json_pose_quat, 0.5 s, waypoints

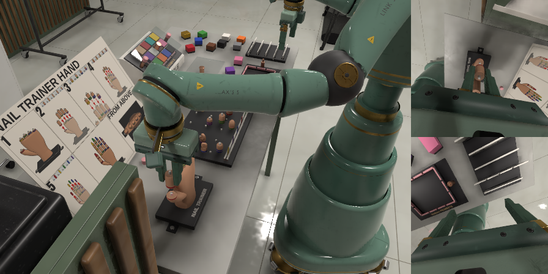R 366 -189 107, 0 0 -100, 0 -100 0, 110. L 334 643 168, -1 -1 -100, 99 17 -1, 21. Base. Camera 46 1017 693, 36 -65 -67, -87 -49 1
{"right": {"position": [0.366, -0.189, 0.107], "rotation": [0.000, 1.000, 0.000, 0.000], "gripper": 0.110}, "left": {"position": [0.334, 0.643, 0.168], "rotation": [0.001, -0.645, -0.764, 0.006], "gripper": 0.021}, "base": [0.000, 0.000, 0.000]}

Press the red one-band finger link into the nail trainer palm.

{"left": {"position": [0.334, 0.644, 0.140], "rotation": [-0.002, -0.644, -0.765, 0.001], "gripper": 0.000}}
